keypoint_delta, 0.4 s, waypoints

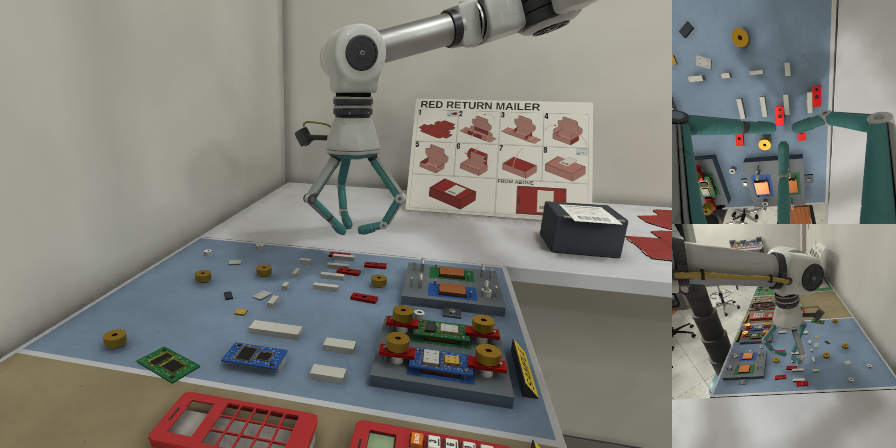R 28 249 689, 1 100 -1, 75 0 66, 24, tips 0 -18 168, 16 9 167, -16 9 168. Base. Camera 298, 0 30 95, 100 -2 0

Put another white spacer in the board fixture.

R384502567518499485476499521t500500500i500500500m500500500 B500500500
